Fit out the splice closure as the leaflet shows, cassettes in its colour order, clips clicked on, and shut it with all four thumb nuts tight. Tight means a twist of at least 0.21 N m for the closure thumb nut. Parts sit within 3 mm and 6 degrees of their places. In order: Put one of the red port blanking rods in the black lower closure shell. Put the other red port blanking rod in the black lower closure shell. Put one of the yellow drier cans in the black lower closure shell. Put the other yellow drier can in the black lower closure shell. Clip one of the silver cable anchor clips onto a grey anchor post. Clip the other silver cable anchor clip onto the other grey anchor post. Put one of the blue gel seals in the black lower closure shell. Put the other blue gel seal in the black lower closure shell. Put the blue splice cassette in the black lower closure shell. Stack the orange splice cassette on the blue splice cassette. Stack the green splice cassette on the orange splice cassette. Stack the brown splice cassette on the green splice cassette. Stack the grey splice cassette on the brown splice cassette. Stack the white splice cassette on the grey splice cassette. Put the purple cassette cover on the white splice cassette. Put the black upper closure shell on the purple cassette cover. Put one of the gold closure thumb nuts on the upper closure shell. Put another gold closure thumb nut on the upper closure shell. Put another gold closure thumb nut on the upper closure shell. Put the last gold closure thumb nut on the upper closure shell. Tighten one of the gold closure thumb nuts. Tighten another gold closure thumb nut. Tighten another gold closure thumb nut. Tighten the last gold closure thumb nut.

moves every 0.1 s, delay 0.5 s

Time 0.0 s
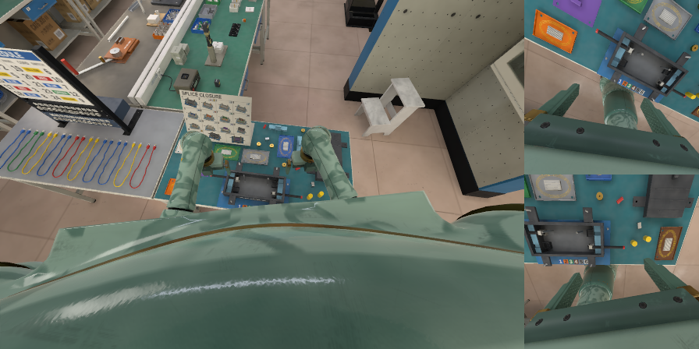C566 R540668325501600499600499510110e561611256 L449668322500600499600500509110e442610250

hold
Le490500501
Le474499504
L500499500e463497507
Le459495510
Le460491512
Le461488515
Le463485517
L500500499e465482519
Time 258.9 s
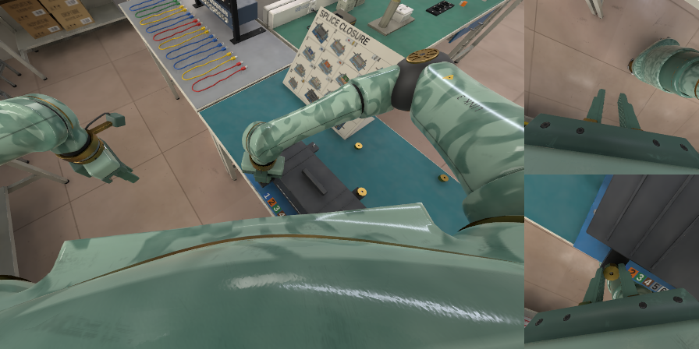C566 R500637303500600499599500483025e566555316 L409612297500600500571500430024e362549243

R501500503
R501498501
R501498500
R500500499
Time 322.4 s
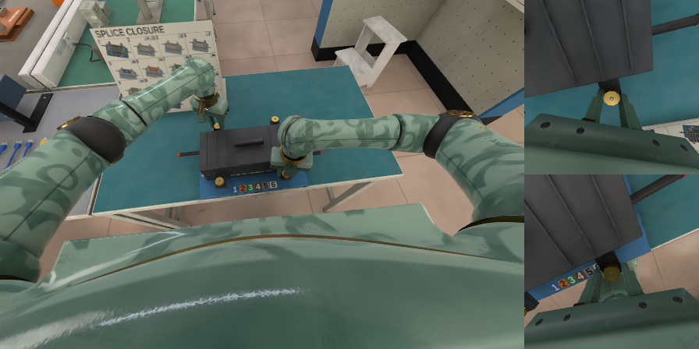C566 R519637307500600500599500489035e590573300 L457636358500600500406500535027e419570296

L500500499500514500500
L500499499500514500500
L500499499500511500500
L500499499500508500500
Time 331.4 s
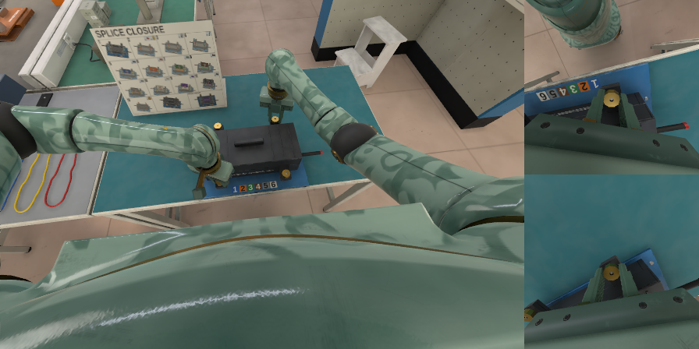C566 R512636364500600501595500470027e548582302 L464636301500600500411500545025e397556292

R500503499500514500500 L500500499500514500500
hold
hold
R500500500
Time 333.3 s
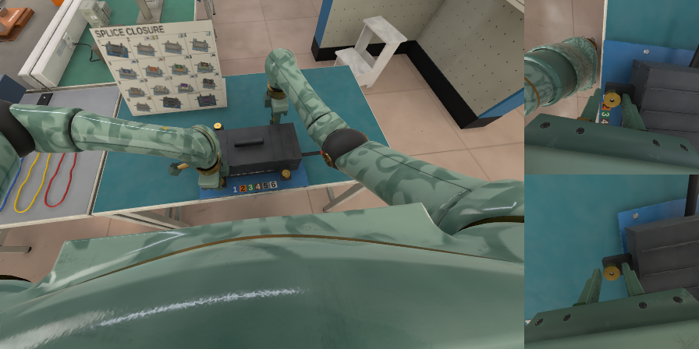C566 R512637364500600500524500403035e544584300 L464636301500600500492500600035e397555292

R500499500501439499500 L500499500500439500500
R500499500500440500500 L500499499500440500500
R500500499500439500500 L500500499500439500500
R500499500501439500500 L500500500500440500500
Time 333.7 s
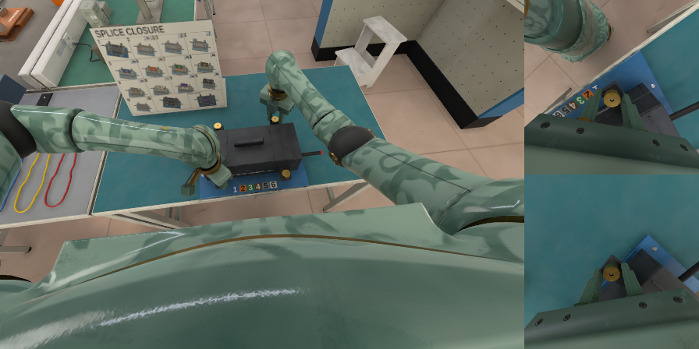C566 R512637364500600500590500456035e548583301 L464636301500600500418500558035e397555292

R500499500501440499500 L500500500500440500500
R500500500501440499500 L500500500500439500500
R500500499500439499500 L500500499500439499500
R500499499500439500500 L500500499500439499500
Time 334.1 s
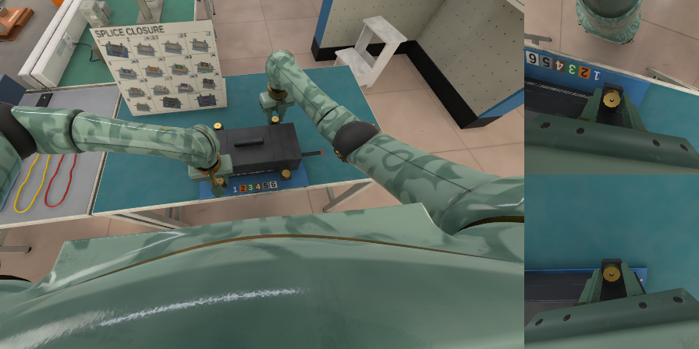C566 R512637364500600501595500532035e550581303 L464636301500600500401500483035e397556292

R500499500501440500500 L500500499499440500500
R500500500501440500500 L500499500499440500500
R501500500501440500500 L500499500500440500500
R500499499501440500500 L500500499500440500500
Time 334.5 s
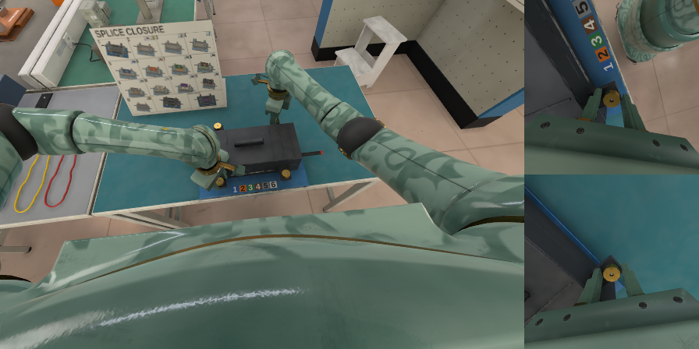C566 R512637364500600501524499597035e552580304 L464636301500600501461500408035e397556292

R500499500501439499500 L500500499500439499500
R500499500501440499500 L500499500500440499500
R500499500500440500500 L500499500500440500500
R500500499500440500500 L500500500499440500500
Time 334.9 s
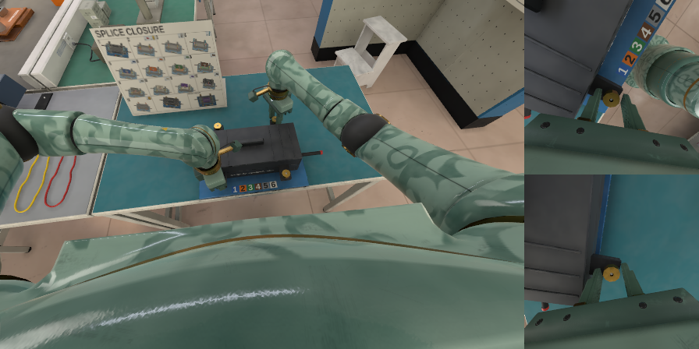C566 R512637364500600500439500579035e554579305 L464636301500600500548500412035e396557291

R501500500501447500465 L501500500500447499465
R500499500501489500500 L500500499500489500500
R500499500500534500500 L500499499500534500500
R500499500499557500500e500499499 L501499499500557500500
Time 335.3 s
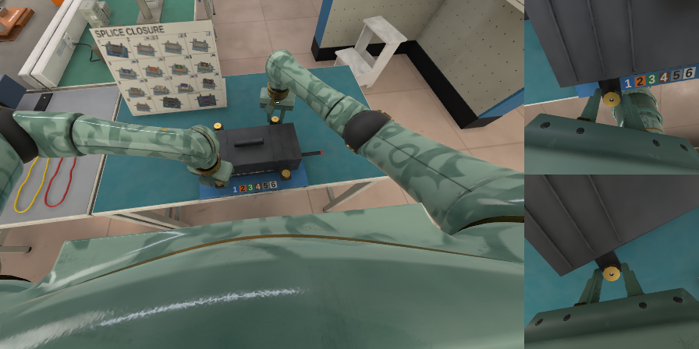C566 R512637364500600500400500502035e555577306 L464636301500600501598500482035e396558291

R500499500499560500500 L500499499500560500500
R500499500500561501500 L500499499500561500500
R500499500500561501500 L500499499501561500500
R500499500499561501500 L500499499501561500500
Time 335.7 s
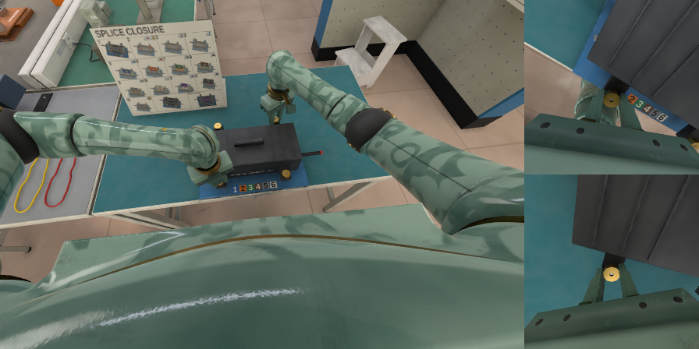C566 R512637364500600500416500445025e556577306 L464636301500600500591500541027e396558291

R500499500499561501500 L500499499500560501500
R500499500500561501500 L500499499500560501500
R500499500500561501500 L500499499501561500500
R500499500499561501500 L500499499501561500500
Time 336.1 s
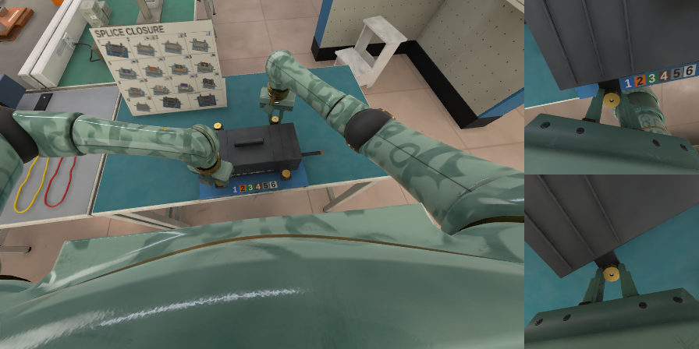C566 R512637364500600500401500516025e555577306 L464636301500600500595500468027e396557291

R500499499499560501500 L500499499501560500500
R500499499499561501500 L500499500501561500500
R500499499499561501500 L500499500501561500500
R500499500499561501500 L500499500501561500500
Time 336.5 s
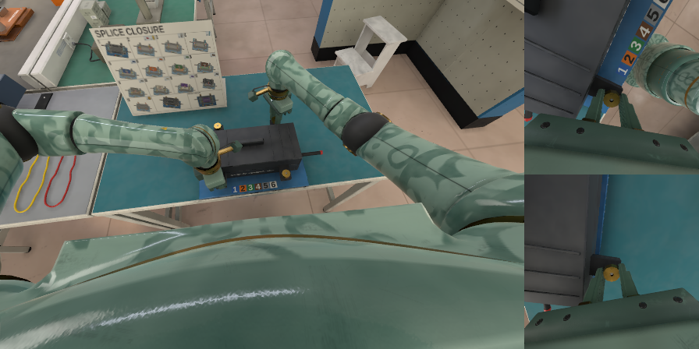C566 R512637364500600500461500592025e554578305 L464636301500600500524500403027e396557291

R500499500499560501500 L500499500501560500500
R500499499500560502500 L500499500501560500500
R500499499500560502500 L500499500501560500500
R500499499499560501500e497502498 L500499500501560500500
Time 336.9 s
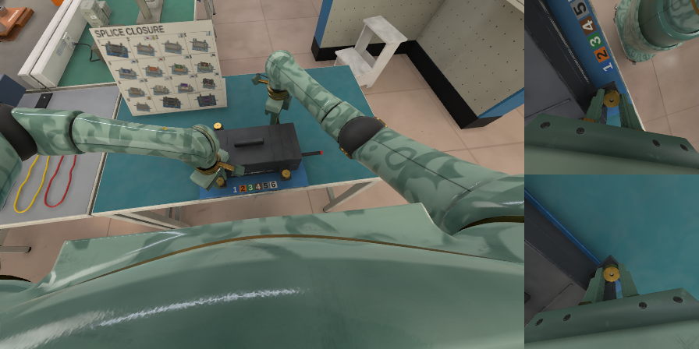C566 R512637364500600500547499588025e552580304 L464636301500600500440500420027e396556292

R500499499499561501500 L500499500501561500500
R500499499500561502500 L501499500501561500500
R500499499500560501500 L501499500501560500500
R500499499500560501500 L501499500501560500500
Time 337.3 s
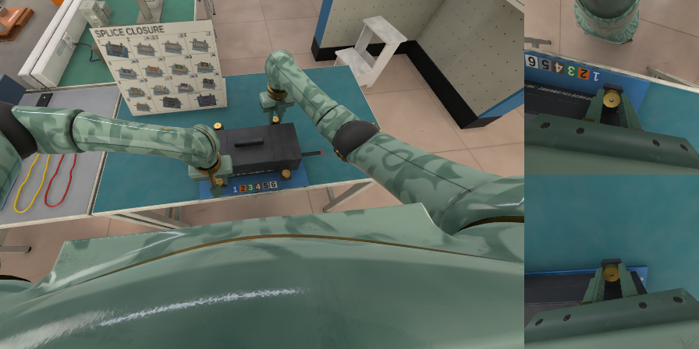C566 R512637364501600501598499518025e550582302 L464636301500600499400500498027e397556292

R500499499500557501500 L501499500501557500500
R500499499500536501500 L501499500500536500500
L501499499500514500500
hold
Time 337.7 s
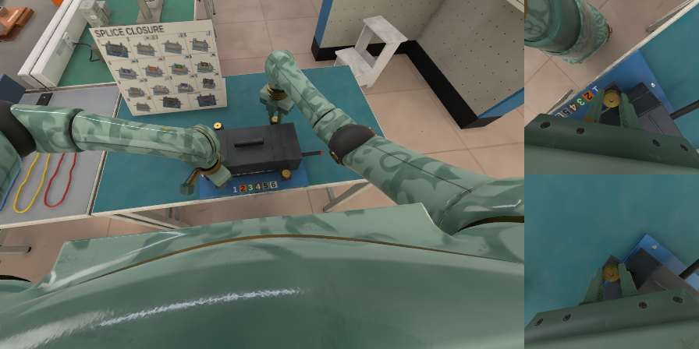C566 R512637364501600500576500434025e548583301 L464636301500600500436500576027e397555292

hold
R500499499500475501510 L501499499500475499510
R500499499500450501500 L501499499500450499508
R501499500501440500500e512495506 L500499499500440500500
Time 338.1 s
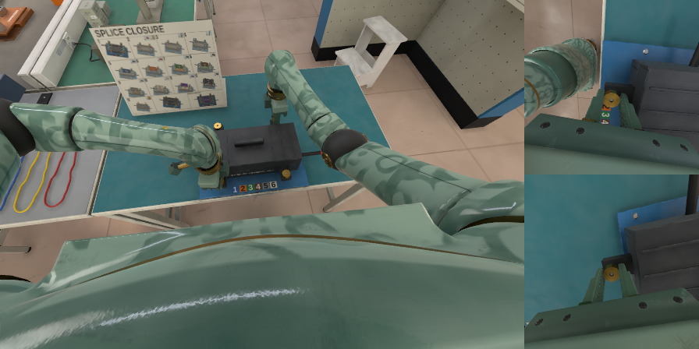C566 R512637364501600500511500401025e544584299 L464636301500600500505500600027e397555293

R501499500501439500500 L500500500500439500500
R500499500500439500500 L500500500500439500500
R500499500500439500500 L500500499500439500500
R500499500501440500500 L500499500500439500500
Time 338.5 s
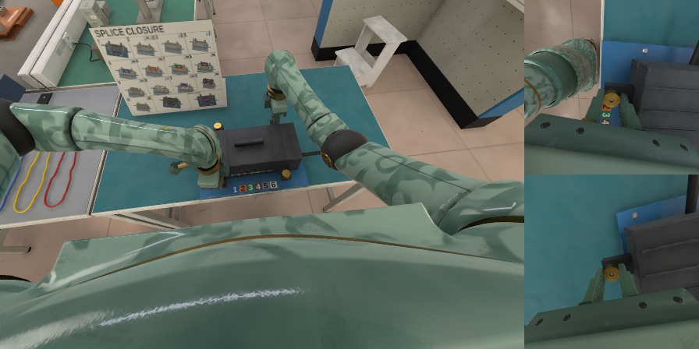C566 R512637364500600500522500402030e544584299 L464636301500600500494500600036e397555292

R500500499501440500500 L500499500500440500500
R500500499501439499500 L500499500499439500500
R500499500500439499500 L500500499499440500500
R500499500500440499500 L500500500500440500500
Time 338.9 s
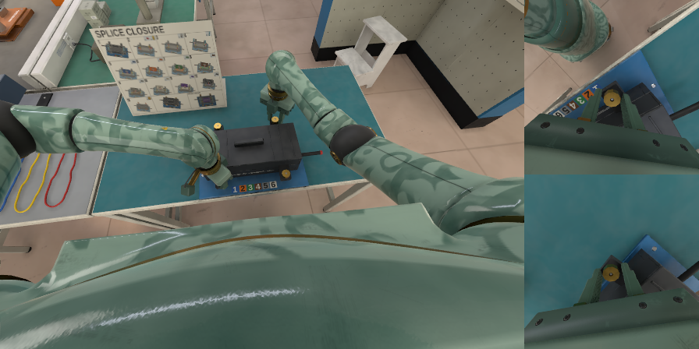C566 R512637364500600500590500456035e548582301 L464637301500600500418500558035e397555292

R500499499501440500500 L500499500500440500500
R500499500501440500500 L500499499500440500500
R500499500501439500500 L500500499500439500500
R500500500501440499500 L500500499500439500500
